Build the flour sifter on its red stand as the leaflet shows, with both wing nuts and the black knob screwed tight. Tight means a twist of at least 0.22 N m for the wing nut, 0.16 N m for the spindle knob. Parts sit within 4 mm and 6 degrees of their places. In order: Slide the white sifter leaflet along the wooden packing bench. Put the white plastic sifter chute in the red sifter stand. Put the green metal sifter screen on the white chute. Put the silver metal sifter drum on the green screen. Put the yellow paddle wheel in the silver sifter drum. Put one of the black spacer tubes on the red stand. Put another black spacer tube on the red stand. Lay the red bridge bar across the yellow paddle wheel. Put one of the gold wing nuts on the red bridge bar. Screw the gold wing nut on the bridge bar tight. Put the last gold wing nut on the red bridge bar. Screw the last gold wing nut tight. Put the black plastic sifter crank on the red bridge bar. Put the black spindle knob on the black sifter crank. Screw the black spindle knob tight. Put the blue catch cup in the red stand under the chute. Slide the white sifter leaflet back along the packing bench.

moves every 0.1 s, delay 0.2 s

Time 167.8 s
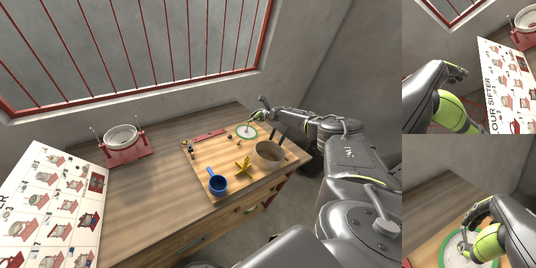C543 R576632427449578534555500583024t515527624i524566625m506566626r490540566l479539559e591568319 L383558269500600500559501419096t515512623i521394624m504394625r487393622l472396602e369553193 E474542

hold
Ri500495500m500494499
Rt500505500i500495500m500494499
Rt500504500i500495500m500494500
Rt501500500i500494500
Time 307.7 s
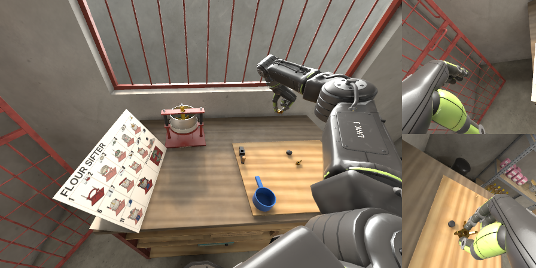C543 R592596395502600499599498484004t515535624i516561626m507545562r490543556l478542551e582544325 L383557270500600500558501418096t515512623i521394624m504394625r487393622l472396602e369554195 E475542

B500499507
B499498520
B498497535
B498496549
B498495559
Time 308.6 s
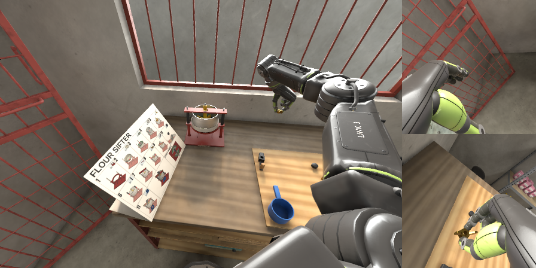C543 R592596395502600499599498484004t515535624i516561626m507545562r490543556l478542551e582544325 L383557270500600500558501418096t515512623i521394624m504394625r487393622l472396602e369554195 E475542

B498494567
B498495559
B498496548
B499497536
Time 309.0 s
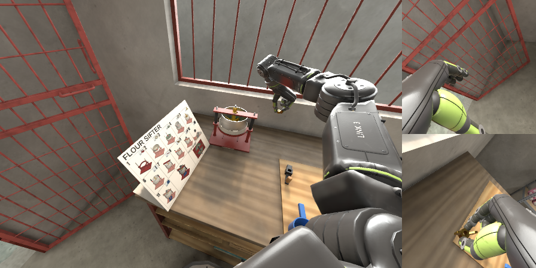C543 R592596395502600499599498484004t515535624i516561626m507545562r490543556l478542551e580544326 L383557270500600501558501418096t515512623i521394624m504394625r487393622l472396602e370554192 E475542

B499498522
hold
hold
hold
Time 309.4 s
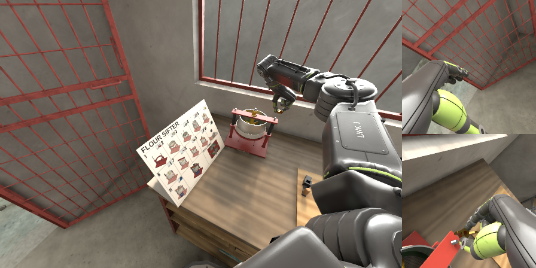C543 R592596395502600499599498484004t515535624i516561626m507545562r490543556l478542551e582544325 L383557270500600501558501418096t515512623i521394624m504394625r487393622l472396602e369554195 E475542

hold
hold
E489500
E463500
E429500
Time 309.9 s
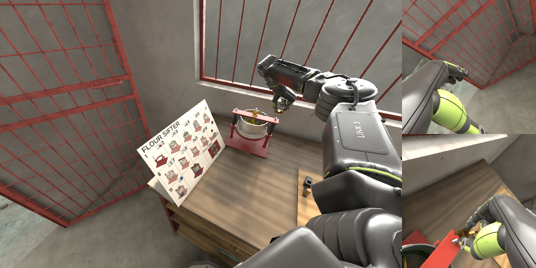C543 R592596395502600499599498484004t515535624i516561626m507545562r490543556l478542551e582544325 L383557270500600500558501418096t515512623i521394624m504394625r487393622l472396602e369554195 E475542

E397500
E377500
E372500
E384500
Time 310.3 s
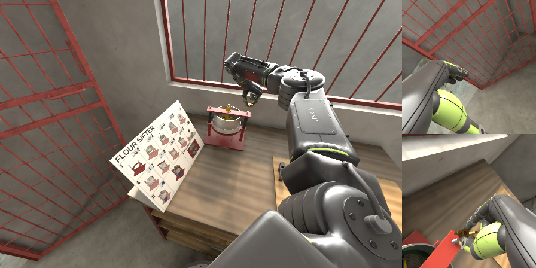C543 R537596415502600499599498514004t515535624i516561626m507545562r490543556l478542551e549544345 L376557233500600500580501440096t515512623i521394624m504394625r487393622l472396602e385554157 E457542

E410500
E446500
hold
hold
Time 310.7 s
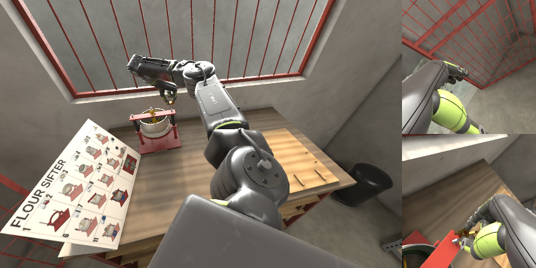C543 R446596412502600500581498558004t515535624i516561626m507545562r490543556l478542551e489544355 L387557176499600500599501483096t515512623i521394624m504394625r487393622l472396602e430554113 E430542

hold
hold
hold
hold
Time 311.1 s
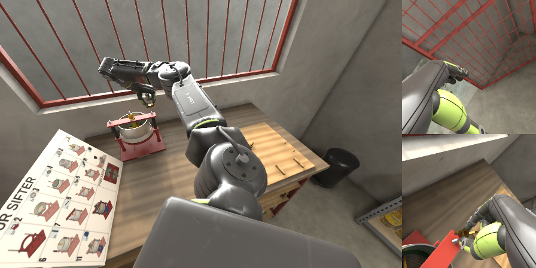C543 R436596409502600500578498562004t515535624i516561626m507545562r490543556l478542551e482544354 L390557170499600500599501488096t515512623i521394624m504394625r487393622l472396602e436554109 E427542

R502502496
R504506493
R504510494
R502511497
R501508499
hold
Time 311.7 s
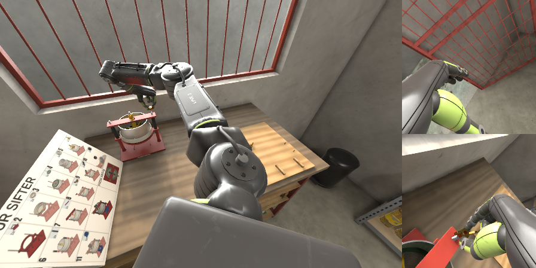C543 R437599407502600501578498562004t515535624i516561626m507545562r490543556l478542551e484546355 L390557170499600500599501488096t515512623i521394624m504394625r487393622l472396602e436554109 E427542

hold
hold
hold
R501498499
R500498498
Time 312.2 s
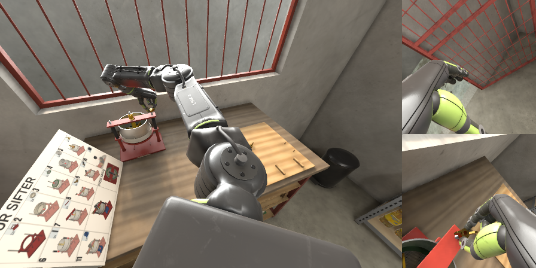C543 R437601407502600500578498562004t515535624i516561626m507545562r490543556l478542551e484546355 L390557170499600500599501488096t515512623i521394624m504394625r487393622l472396602e436554109 E427542

hold
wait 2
R501499500
R502501500
hold
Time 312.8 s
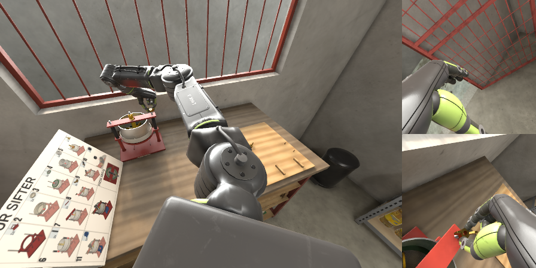C543 R437601407502600500578498562004t515535624i516561626m507545562r490543556l478542551e484546355 L390557170499600500599501488096t515512623i521394624m504394625r487393622l472396602e436554109 E427542

R501501499
R501501499
R501503499
R501503500
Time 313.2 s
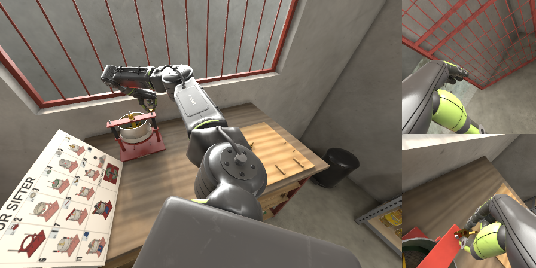C543 R437602407502600500578498562004t515535624i516561626m507545562r490543556l478542551e484547355 L390557170499600500599501488096t515512623i521394624m504394625r487393622l472396602e436554109 E427542

R501503500
R501503499
R501504499
R501503499
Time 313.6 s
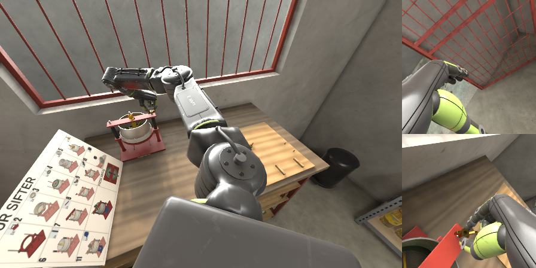C543 R437604407502600500578498562004t515535624i516561626m507545562r490543556l478542551e484547355 L390557170499600500599501488096t515512623i521394624m504394625r487393622l472396602e436554109 E427542

R501501499
R501500499
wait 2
Rt502508498i501492498
Rt500503499i500497499
Rt500499500i500501500
Rt500497500i500503500
Rt500495500i500505500
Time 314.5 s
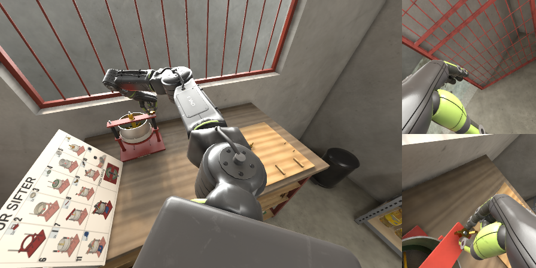C543 R437605407502600501578498562005t515534624i516562626m507545562r490543556l478542551e484548356 L390557170499600500599501488096t515512623i521394624m504394625r487393622l472396602e436554109 E427542

Rt500482500i500517500m500499505r500498504l501498502
Rt500484500i500513500m500499506r500499503l500499503
Rt500489500m500500506r500498507l501498506
Rm500500506r500499504l500499504
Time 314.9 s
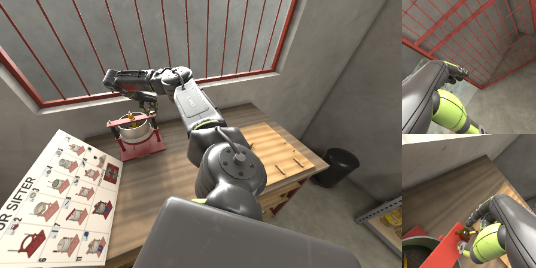C543 R437605407502600500578498562026t515519625i516576626m507544567r490542558l478541553e484548355 L390557170499600500599501488096t515512623i521394624m504394625r487393622l472396602e436554109 E427542

Ri499500500m500499505r500500504
R502498499500500501500m500499504r500500502l500500502
R507496497500500502500r500500502
R511495494500500502500r500500502
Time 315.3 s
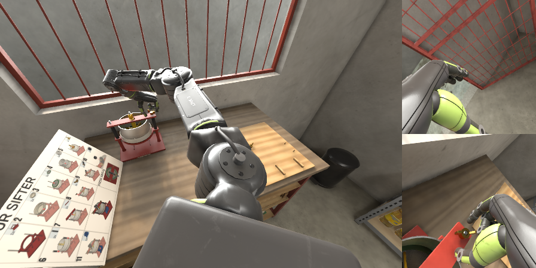C543 R437605407502600500578498562030t515516624i515578626m507543573r490541563l478540557e484548356 L390557170499600500599501488096t515512623i521394624m504394625r487393622l472396602e436554109 E427542

R509496483r500500502l500500501
R503497473r500499501
R492498470r500499501
R481499475l501500501e485496495
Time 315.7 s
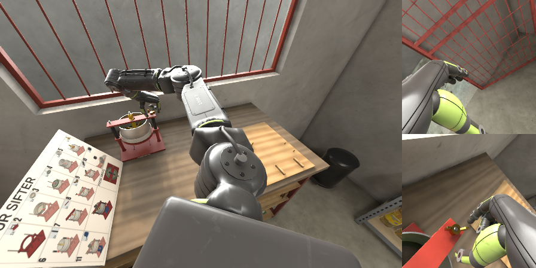C543 R440604400500600501578500562030t515516624i515578626m507543574r490541566l478540559e491548358 L390557170499600500599501488096t515512623i521394624m504394625r487393622l472396602e436554109 E427542

R474500488
R473499503
R480499514
R488498518
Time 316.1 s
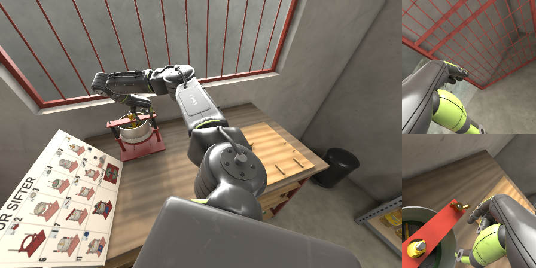C543 R430604396500600500578500562030t515516624i515578626m507543574r490540566l479539560e482547355 L389557170500600500599500488096t515512623i521394624m504394625r487393622l472396602e436554109 E427542

R496499519
R501499518
R506499515
R511499514i501501500
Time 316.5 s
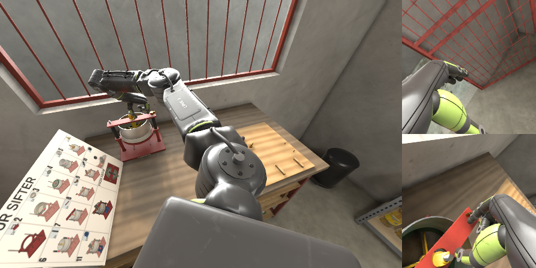C543 R427604403500600500578500562029t515516624i514576626m507543574r490540566l479539560e474548352 L390557170499600500599501488096t515512623i521394624m504394625r487393622l472396602e436554109 E427542

R516500509
R519500504i501504500
R520500496i500506500
R518500489i499507500
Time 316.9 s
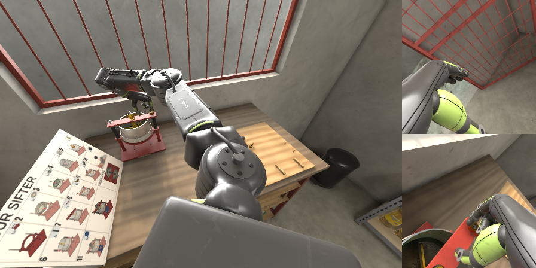C543 R431604407500600501578500563027t515516624i516573625m507543574r490540566l479539560e477549353 L390557170500600500599500488096t515512623i521394624m504394625r487393622l472396602e437554109 E427542

R512498484e516495505
R504498482
R496498482i499500500
R489499485i499498500
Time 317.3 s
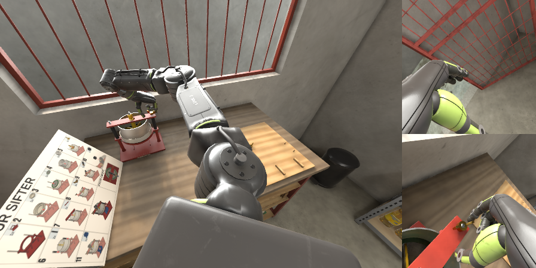C543 R436604402500600501578500563032t515516624i516582625m507543574r490540566l479539560e486547356 L390557170499600500599501489096t515512623i521394624m504394625r487393622l472396602e436554109 E427542

R485499490i499496500
R483499496i500494500
R485499504i500493500
R487499509i501493500
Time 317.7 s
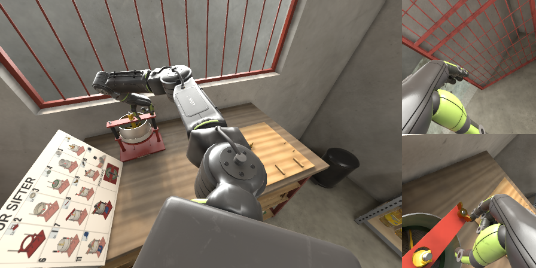C543 R431604398500600500578500562032t515516624i514583625m507543574r490540566l479539560e483547355 L389557170499600500599501488096t515512623i521394624m504394625r487393622l472396602e436554109 E427542

R492499514i501493500
R497499516i502494500
R505499516i502496500
R512500515
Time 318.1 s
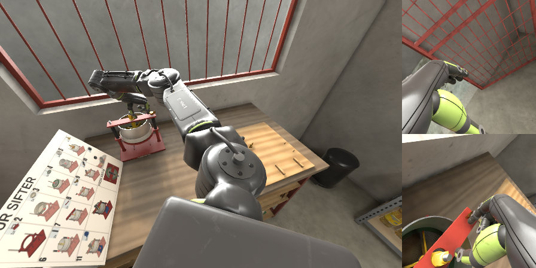C543 R426604403500600500578500562028t515516624i514574625m507543574r490540566l479539560e474549352 L389557170499600500599501488096t515512623i521394624m504394625r487393622l472396602e436554109 E427542

R517500510i501503500
R520499504i501505500
R520499496i500507501
R519500489i499510501
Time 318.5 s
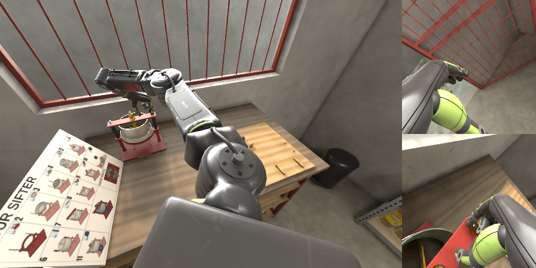C543 R431604407500600501578500563025t515516624i517569624m507543574r490540566l479539560e479548354 L390557170500600500599500488096t515512623i521394624m504394625r487393622l472396602e437554109 E427542

R514500483i499511501e517496505
R506499481i498506500
R496499482i498502500
R490499485
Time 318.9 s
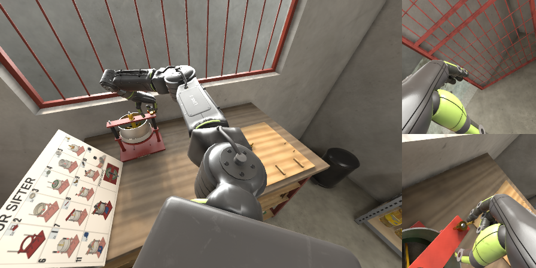C543 R436604401500600501578500563031t515516624i517582626m507543574r490540566l479539560e486547356 L390557170499600500599501489096t515512623i521394624m504394625r487393622l472396602e436554109 E427542

R485499491i498495500
R483499497i499494500
R484499504i500492500
R487499509i501493500
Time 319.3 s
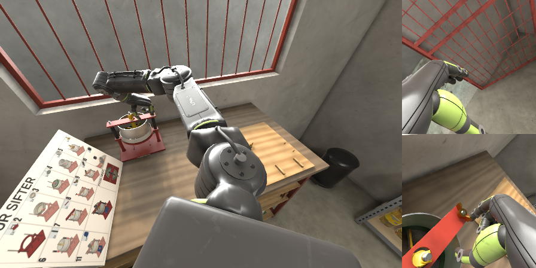C543 R430604398500600500578500562032t515516624i513583625m507543574r490540566l479539560e481547354 L389557170500600500599501488096t515512623i521394624m504394625r487393622l472396602e436554109 E427542

R493499514i502493500
R498499516i502494500
R505499516
R512499514i502499500
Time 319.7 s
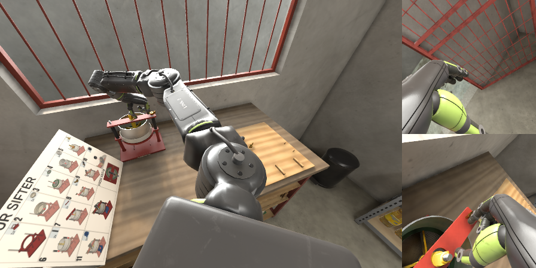C543 R426604403500600500578500562028t515516624i514575625m507543574r490540566l479539560e474549352 L389557170499600500599501488096t515512623i521394624m504394625r487393622l472396602e436554109 E427542

R517500510i501502500
R520500504i501504500
R520500496i500507501
R519500490i499510501
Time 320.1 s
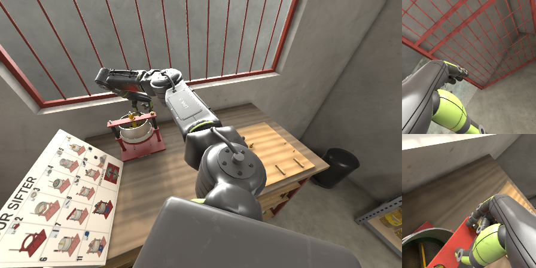C543 R431604407500600501578500563025t515516624i516570625m507543574r490540566l479539560e477549353 L390557170500600500599500488096t515512623i521394624m504394625r487393622l472396602e436554109 E427542

R515500483i498511501e515497506
R507499480i498506500e509495502
R497498481i498503500
R490499485i497500500
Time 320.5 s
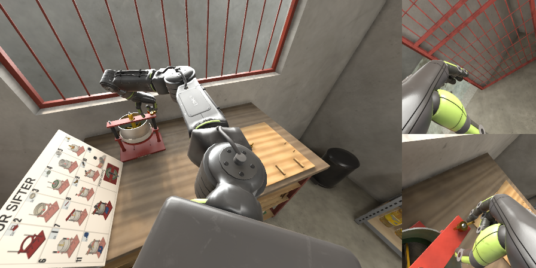C543 R436605401500600501578500563031t515516624i517581625m507543574r490540566l479539560e486547356 L390557170499600500599501489096t515512623i521394624m504394625r487393622l472396602e436554108 E427542

R484499491i498496500
R483499497i499494500
R484499504i500493500
R487499508i501493500
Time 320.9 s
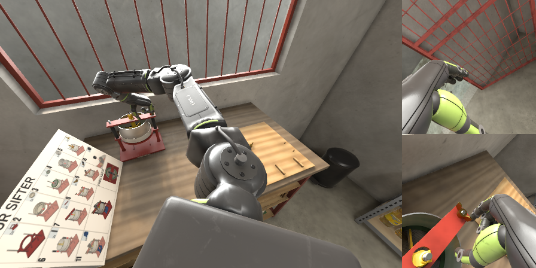C543 R430604398500600500578500562032t515516624i513583625m507543574r490540566l479539560e481547354 L389557170499600500599501489096t515512623i521394624m504394625r487393622l472396602e435554109 E427542

R493499506i502493500
Ri502493500
hold
Ri502498500
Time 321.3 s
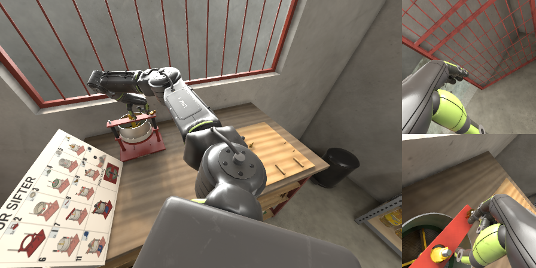C543 R426604400500600500578500562029t515516624i514576625m507543574r490540566l479539560e476548352 L390557170499600500599501488096t515512623i521394624m504394625r487393622l472396602e436554109 E427542

R501499502
R501499508i501500500
R501499514i501501500
R506499516i501502500
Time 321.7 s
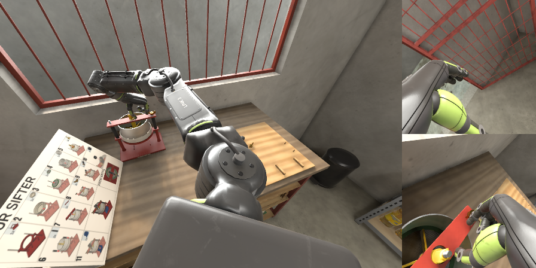C543 R426604402500600500578500562027t515516624i515574625m507543574r490540566l479539560e475548352 L390557170499600500599501488096t515512623i521394624m504394625r487393622l472396602e436554109 E427542

R512500513i501504500
R517500508i500505500
R520500503500498500500i500506500
R520500496500488500500i499507500
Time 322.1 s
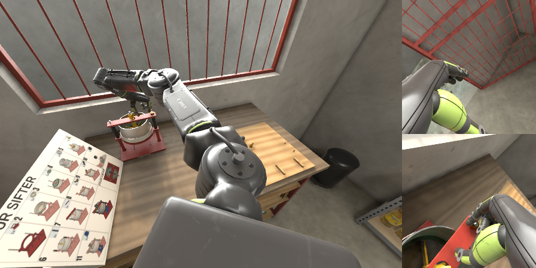C543 R430604407500600501578500562027t515516624i516572625m507543574r490540566l479539560e477548353 L390557170500600500599500488096t515512623i521394624m504394625r487393622l472396602e436554109 E427542

R520500489499476500500i499507501
R519499484499468500500i498505501e555498514
R517498479500459500500i498503500e561500510
R513499477500452501500
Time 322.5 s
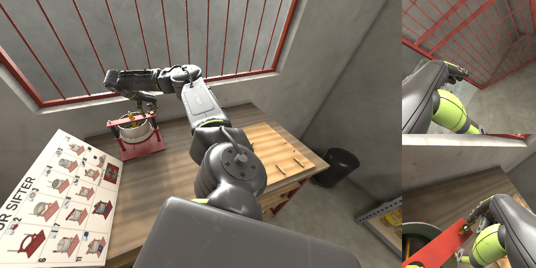C543 R437605403500600500555500583031t515516624i516580626m507543574r490540566l479539560e496547358 L390557170499600500599501488096t515512623i521394624m504394625r487393622l472396602e436553109 E427542

R508499479499447500500i499497500
R503499485499446500500i500495500
R499499494499447500500i501493500
R496499502500449500500i502492500
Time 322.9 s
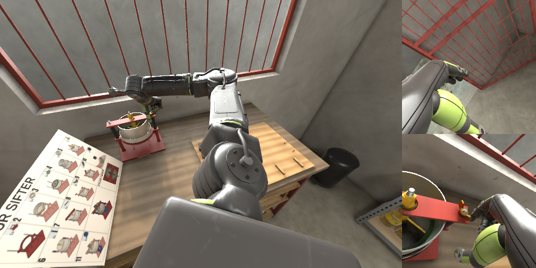C543 R440605396500600500483500599032t515516624i513583625m507543574r490540566l479539560e521552360 L389557170499600500599501489096t515512623i521394624m504394625r487393622l472396602e435554109 E427542

R496499508500454501500i502493500
R497499512500459501500i502497500
R498499515500463500500i501501500
R499500518500465500500
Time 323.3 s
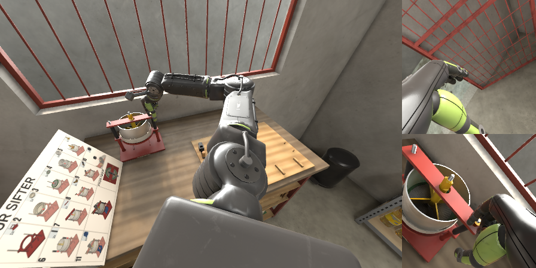C543 R439605398500600500429500571027t515516624i515573625m507543574r490540566l479539560e529556358 L389557170499600500599501488096t515512623i521394624m504394625r487393622l472396602e435554109 E427542

R501500519500466500500i500505500
R501496514500473501500i500506501
R500489504501486501500i499506501
R500487499501493500500t500512500i499491500
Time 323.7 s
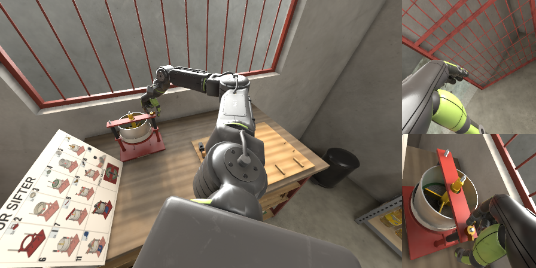C543 R439604406500600499403500524028t515516624i516574625m507543574r490540566l479539560e524554359 L389557170499600500599501488096t515512623i521394624m504394625r487393622l472396602e435554109 E427542

R499490498500490499500t500505499i499496499r500500499
R497494500500485500500t500509498i500490498m500500498r500500497l500500498
R496498501500482500500t501512497i501488497m500500497e479492502
R496499501500483500500t500501501i500498501m499500501r500500501l500500501e477491502
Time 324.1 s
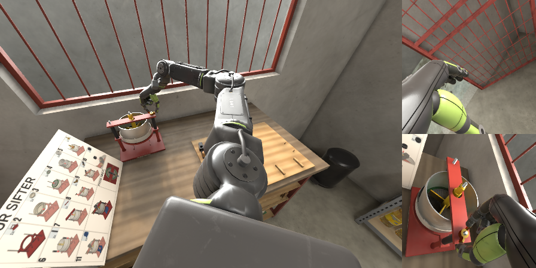C543 R438601407500600500400499508018t515524624i515570625m507543573r490540565l479540559e520553360 L389557170499600500599501488096t515512623i521394624m504394625r487393622l472396602e435554109 E427542

R497498501500485500500t499499502i499500502
R499498500500490500500t499496502i499504502
R500498499t500503499i500495499m500501500r499500500l500500499
Rt500502500i500498500m500500501l500499500
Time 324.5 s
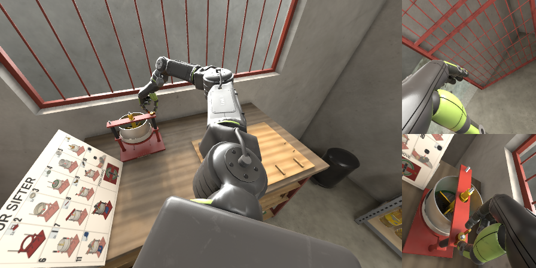C543 R437601407500600500401500488013t515526624i515567626m506543574r490540566l479539560e513550360 L389557170500600500599500489096t515512623i521394624m504394625r487393622l472396602e436554109 E427542

Ri500499500
Rm500500501
R500500500500494500500r501500500
R500501502500485499500
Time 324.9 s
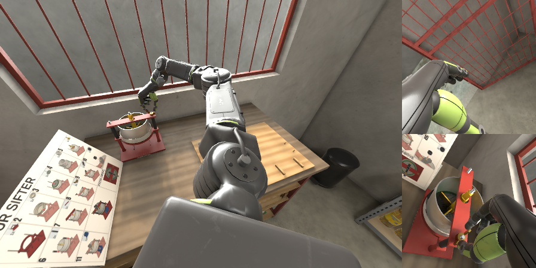C543 R437601407500600500401500486011t515528625i515565626m506543575r489540566l478539560e512550360 L389557170499600500599501488096t515512623i521394624m504394625r487393622l472396602e436554109 E427542

R500502503500478499500
R499504502500480500500
R499506499500488500500
R501506498
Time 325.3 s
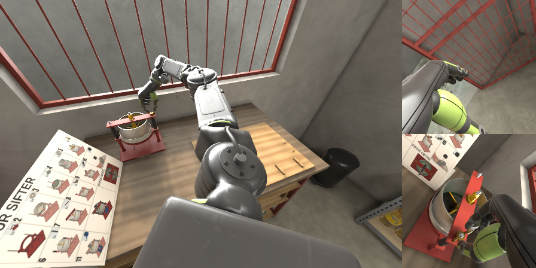C543 R436602409500600500407500464011t515528625i515565626m506543575r490540566l479539560e501550360 L389557170499600500599501489096t515512623i521394624m504394625r487393622l472396602e436554109 E427542

R503507499500499500500
R503505500501505500500
R501502499501515500500
R501499499500523500500
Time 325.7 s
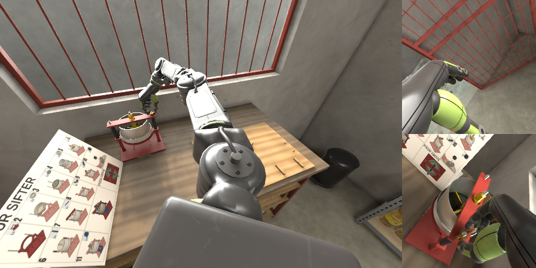C543 R437606409501600500408501460011t515528625i515565626m506543575r491540566l479539560e496553359 L390557170499600500599501488096t515512623i521394624m504394625r487393622l472396602e436554109 E427542

R502499498500525500500
R502499499501528500500
R502499500501533500500
R502499500500537501500
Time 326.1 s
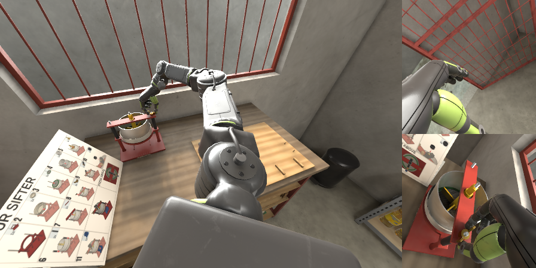C543 R437606409501600500401501489011t515528625i516565626m506543575r491540566l479539560e509552360 L389557170499600500599501488096t515512623i521394624m504394625r487393622l472396602e436554109 E427542

R502499499500538501500i499499499
R501499499501538500500
R501499500501538500500
R502499500501540500500t502501500
